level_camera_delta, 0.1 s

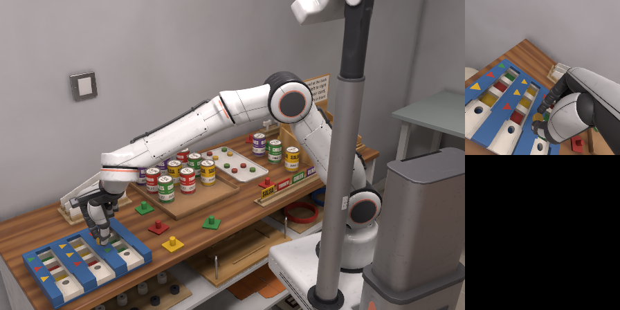R -365 721 985, -1 100 1, -67 -1 74, 7, tips 21 44 177, 22 84 179, 9 62 98, -14 58 88, -30 57 79. Base. Camera 820, 0 44 90, 100 0 0

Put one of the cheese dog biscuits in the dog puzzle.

R454513455500500502493t500504499i500497499m500500500r500500501l500499501 B500500500
